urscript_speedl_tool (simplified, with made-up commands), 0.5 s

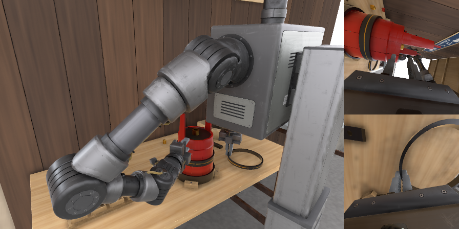R 302 588 1001, 0 100 0, 89 0 -47, 6. L 56 412 764, 37 0 93, 0 -100 0, 32. Base. Camera 631, 0 35 94, 100 0 0

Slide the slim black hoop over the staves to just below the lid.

right: speedl(in_tool([0.064, -0.171, -0.181, 0.03, -0.05, 0.54]), a=5)
right: rq_move(255)
left: speedl(in_tool([0.000, 0.000, 0.000, 0.00, 0.00, 0.00]), a=5)
left: rq_move(181)
set_base([0.000, 0.000, 0.000])
